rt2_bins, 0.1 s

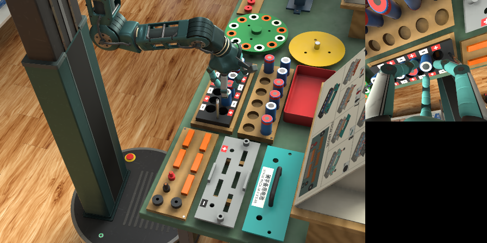R 378 28 96, 0 1 -100, -83 -55 -1, 38, tips 0 -27 152, 23 13 152, -24 14 152. Base. Camera 563 -1014 1114, -21 64 -74, 97 22 -8

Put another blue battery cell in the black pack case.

0 136 122 130 128 129 134 185 128 128 128 128 128 128 128 128 128 128 128 128
